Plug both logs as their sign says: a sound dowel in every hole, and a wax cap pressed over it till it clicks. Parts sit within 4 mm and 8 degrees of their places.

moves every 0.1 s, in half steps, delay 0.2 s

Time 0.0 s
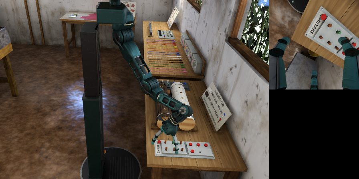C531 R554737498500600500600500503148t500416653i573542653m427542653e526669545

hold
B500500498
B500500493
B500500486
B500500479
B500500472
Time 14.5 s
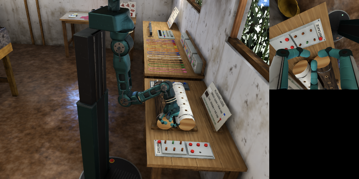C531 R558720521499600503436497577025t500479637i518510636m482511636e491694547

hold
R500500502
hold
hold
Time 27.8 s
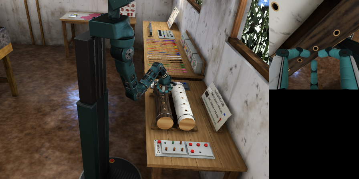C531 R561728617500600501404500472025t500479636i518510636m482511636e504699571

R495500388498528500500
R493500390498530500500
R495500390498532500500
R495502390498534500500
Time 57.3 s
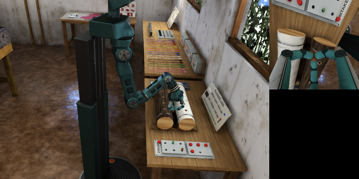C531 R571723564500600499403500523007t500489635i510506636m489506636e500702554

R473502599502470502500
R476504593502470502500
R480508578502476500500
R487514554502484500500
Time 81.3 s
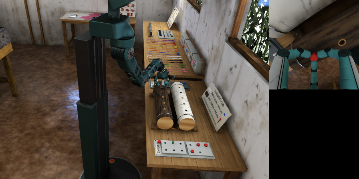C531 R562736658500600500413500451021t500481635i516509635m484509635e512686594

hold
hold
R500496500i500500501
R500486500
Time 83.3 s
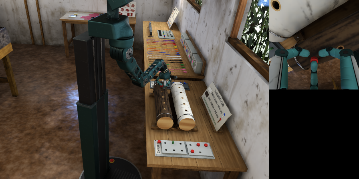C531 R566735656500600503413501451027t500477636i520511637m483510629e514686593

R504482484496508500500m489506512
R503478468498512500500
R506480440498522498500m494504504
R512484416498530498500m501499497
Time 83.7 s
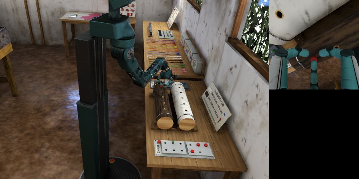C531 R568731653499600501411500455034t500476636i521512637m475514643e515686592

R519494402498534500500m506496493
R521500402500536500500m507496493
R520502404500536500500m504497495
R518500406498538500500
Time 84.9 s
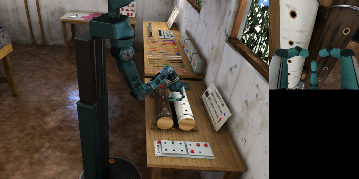C531 R579729597500600501405500531031t500476636i521512637m479512637e512697569

R516500418498536500500
R516500420500536500500
R516500420500538500500
R516500418498538500500
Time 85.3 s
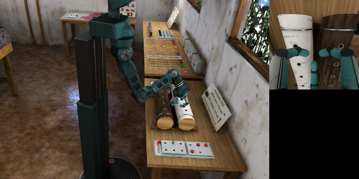C531 R583729579500600500417500556031t500476636i521512637m479512637e513697564

R516500418498536500500
R516500420498536500500
R516500420500536500500
R516500418500536500500
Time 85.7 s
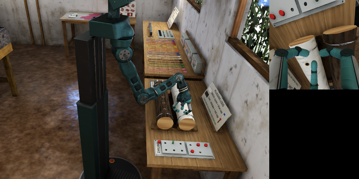C531 R587729562500600500436500576031t500476636i521512637m479512637e516697559

R516500416498538500500
R516500416498538500500
R516504416500536500500
R518510414500536500500
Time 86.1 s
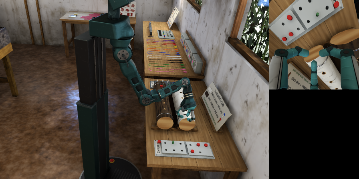C531 R590729544500600500459500591031t500476636i521512637m479512637e521695554

R518518412498536500500
R516528414498536500500
R516542416500536500500
R516560420500534500500
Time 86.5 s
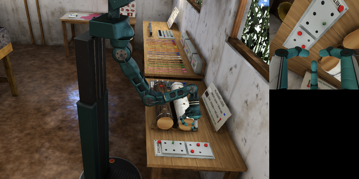C531 R594732525500600500485500599031t500476636i521512637m479512637e528692547

R514578434498528500500
R509588452498522500500
R505588472498516498500
R502578486500510498500
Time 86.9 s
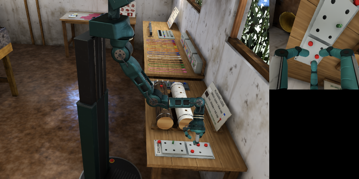C531 R598746510499600500509500600031t500476636i521512637m479512637e534687540

R500558496500506500500
R500540500
R500532500498502498500
R500526500
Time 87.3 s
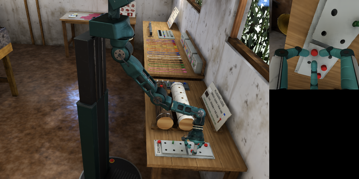C531 R598761507499600500516500599031t500476636i521512637m479512637e540682537

R500514502500502500500
R500504502
hold
hold
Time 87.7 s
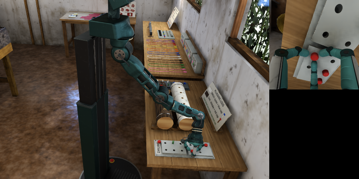C531 R598765507500600500517500598031t500476636i521512636m479512636e543679537

hold
Rt500503500i497498500m503498500
Rt500504500i496498500m504498500
Ri496498500m504498500
Rt500504500i496498500m504498500
Ri496498500m504498500
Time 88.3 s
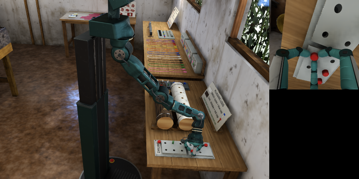C531 R598765507500600500517500598025t500479636i518510636m482510636e543679537

Rt500503500i496498500m504498500
Rt500499500i499500500m501500500
Rt500502498i496498497m504498497
Rt500505496i492495494m508495494
Rt500507496i490494493m510494493
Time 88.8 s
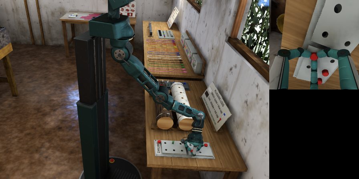C531 R598765507500600500517500598019t500481636i515509637m485509637e543679537

R500494498i491495494
R500474498500498500500m509495494
R500450500500494500500
R498424506500490500500
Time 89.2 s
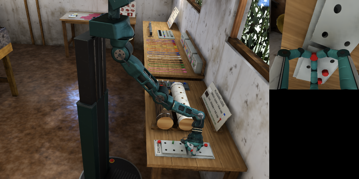C531 R598764507500600500517500599017t500483635i514508635m485508635e543680537

R496406516500488500500
R491400530500484500500
R487406546500478500500
R484418564500470502500
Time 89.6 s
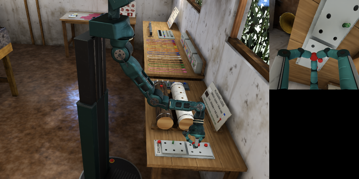C531 R598747509500600500510500600017t500483635i514508635m485508635e535686539

R480432580500466502500
R478452585500464502500
R478470585500462502500
R478482585502462500500
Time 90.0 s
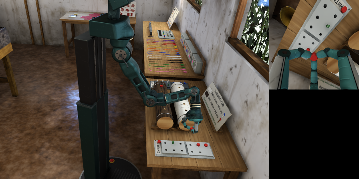C531 R594730523500600499488501599017t500483635i514508635m486508635e529691545

R478490585502462500500
R480496584502462500500
R480500582500462502500
R480502578500462502500
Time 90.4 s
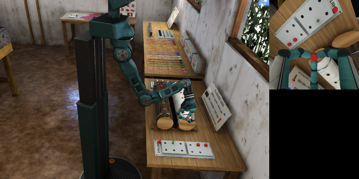C531 R589727542500600500460500592017t500483635i514508635m486508635e522695552

R480500578502462500500
R478500577502464500500
R480500578500464500500
R480500576500462500500
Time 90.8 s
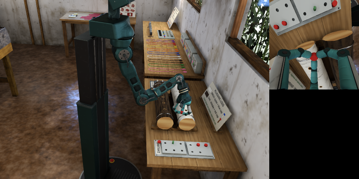C531 R584727559500600500436500577017t500483635i514508635m486508635e516697557

R480500576502462500500
R480500576502462500500
R480500576502462500500
R480500578502464500500
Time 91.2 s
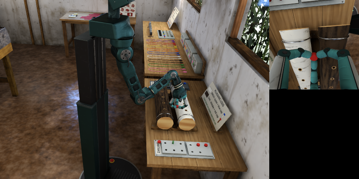C531 R579727575500600499417500556017t500483635i514508635m486508635e511699561

R480500578500464500500
R480500578500462500500
R480500578502462500500
R480500578502462502500
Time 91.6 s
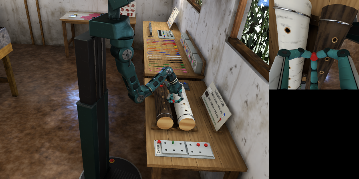C531 R575727592500600499405501531017t500483635i514508635m486508635e509699565

R480500578500464502500
R480500580500464500500
R478500583502462500500
R478500583502462500500
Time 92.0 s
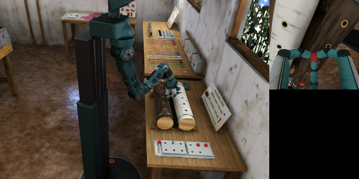C531 R570727608500600499400500504017t500483635i514508635m486508635e508698570

R478500585502462500500
R478502585502464500500
R480506580502468500500
R484514560502476500500
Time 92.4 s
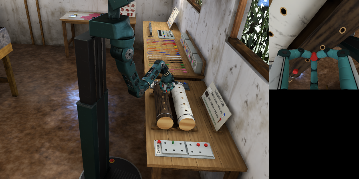C531 R565727627500600499403500475017t500483635i514508635m486508635e508696576

R491516536502484500500
R496510514
hold
R500500498500500500500
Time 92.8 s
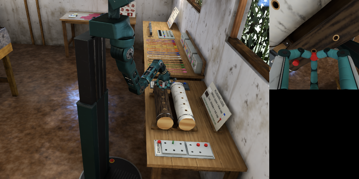C531 R562730638500600500408500460017t500483635i514508635m485508635e508694581

hold
hold
hold
hold
R500506500
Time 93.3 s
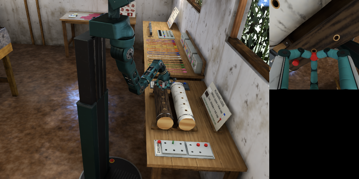C531 R562730638500600500408500460017t500483635i514508635m485508635e508694581

R498512500
R498516500
R498518500
R500518500
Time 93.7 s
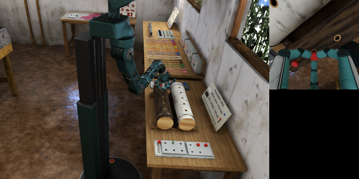C531 R562732638500600500408500460017t500483635i514508635m486508635e508694581

R500516500
R500512500
R500508500
hold
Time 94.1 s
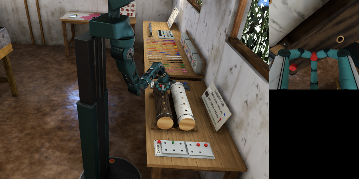C531 R562735638500600500408500460017t500483635i514508635m486508635e507695580

hold
Rt500502498i495497497m505497497
R500502500t500501500i499500500m501500500
Rt500499500i501500500m499500500
Rt500498500i501501500m499501500
Rt500497500i502501500m498501500
Rt500497500i502501500m498501500
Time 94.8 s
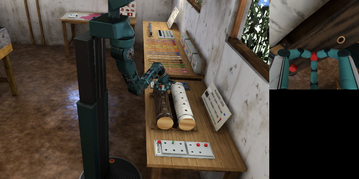C531 R562736638500600500408500460019t500482635i515509636m485509636e507695580

Ri503502500m497502500
hold
hold
Ri502501500
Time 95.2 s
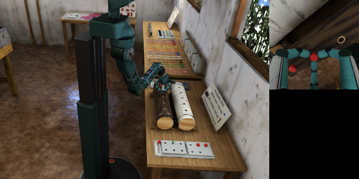C531 R562736638500600500408500460025t500479635i517510635m482510635e507695580

R500494500m499501500
R500484500
R504476498
R508476492t500499501i500500501m500500501
R514484488
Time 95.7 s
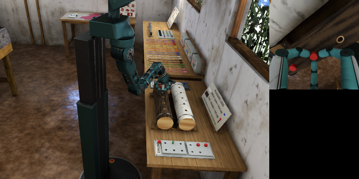C531 R562734638500600500408500460028t500478635i520511635m481511635e507695580

R520494485
R518504484
R510514492
R504528498
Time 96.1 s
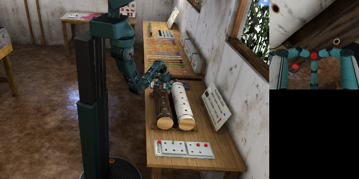C531 R565731636500600500408500460029t500478636i520511636m480511636e509694580

R500540500
R498542496
R500536494m495503507
Rm493504510
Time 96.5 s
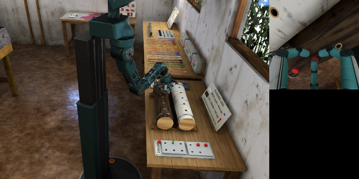C531 R566734636500600501408501460026t500478636i520511636m484509630e509694579

Rm492505513
Rm490506514
R502518494t500499500i501501500m488507515
R502500494m487508516
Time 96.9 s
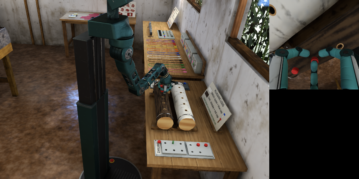C531 R566735636500600502409501460025t500477636i520511636m485509628e509694579

R502486488496502500500t500499500m486508515
R503478480498504500500m486508512
R509478458498510500500
R522482431498518500500m494504503
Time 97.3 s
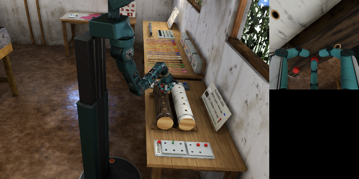C531 R567732634500600501408500460031t500477636i521512636m480512638e510694579

R532488409498524498500m505497495
R539496401498526500500m509495492
R541502397500528500500m509495492
R541502397500528500500
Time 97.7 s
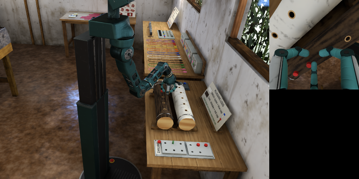C531 R571729621500600500404500472038t500476636i521512636m471517645e510696574

R539500399498528500500
R539498399498530500500
R539500397498530500500
R539502397498530500500
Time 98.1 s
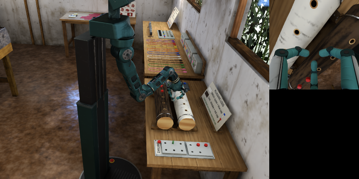C531 R580729599500600500400500492031t500476636i521512636m479512637e511698566

R539500399500530500500
R539500399500530498500
R539500397498528498500
R539500397498528500500
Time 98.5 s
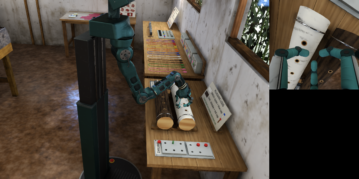C531 R589729577499600501401499515031t500476636i521512636m479512637e515698560

R541498397498528500500
R541500399498526500500
R539502399498526500500
R539508399500526498500
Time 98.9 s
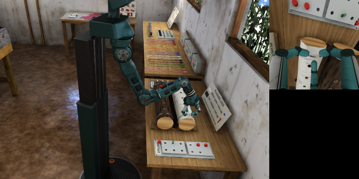C531 R598729555500600500407500536031t500476636i521512636m479512637e521696554

R536524405500522498500
R532548415498518500500
R526572433498514500500
R519592454498510498500
